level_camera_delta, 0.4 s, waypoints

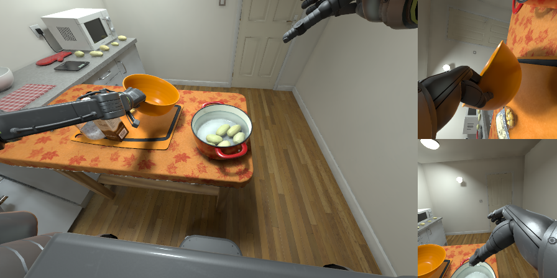R 148 48 302, -59 57 57, 45 -35 82, 81, tips 13 -10 103, 18 89 104, 3 90 105, -11 90 102, -24 88 86. L -297 365 488, -41 77 49, -51 26 -82, 0, tips 13 -37 102, 16 -46 105, 3 -46 103, -11 -48 102, -23 -53 92. Camera 551, 0 77 63, 100 0 0

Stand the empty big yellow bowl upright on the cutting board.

R500500500500500500500 L496568511501484456500t506466474i500519491m502509495r501504498l501503499
